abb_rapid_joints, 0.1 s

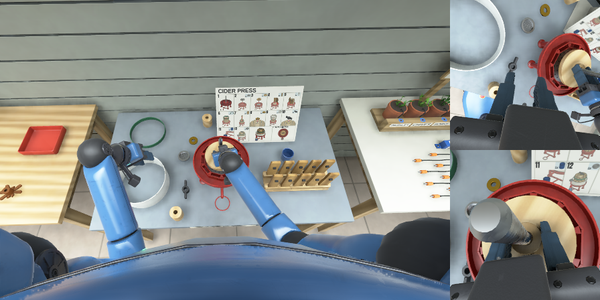R joints -29 3 83 -12 -47 20, 542 1 193, 62 16 -76, 26 -97 0, 43. L joints 19 -6 126 19 -102 9, 442 262 349, 37 -22 -90, 28 -90 33, 30. Torso joints 842. Base. Camera 95 -2 1029, 48 -2 -88, -3 -100 0
T_ROB_R: MoveAbsJ [-29.1,3.0,82.7,-12.5,-47.1,19.6], vmax, fine, tool0;
T_ROB_R: g_MoveTo 43.3;
T_ROB_L: MoveAbsJ [18.7,-5.5,126.0,19.4,-102.3,8.7], vmax, fine, tool0;
T_ROB_L: g_MoveTo 29.5;
Set_torso [841.6];
Set_base [0.0,0.0,0.0];

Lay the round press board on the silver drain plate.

T_ROB_R: MoveAbsJ [-28.9,4.0,76.7,-13.3,-42.2,20.8], vmax, fine, tool0;
T_ROB_R: g_MoveTo 33.4;
T_ROB_L: MoveAbsJ [18.7,-5.5,125.9,19.4,-102.2,8.7], vmax, fine, tool0;
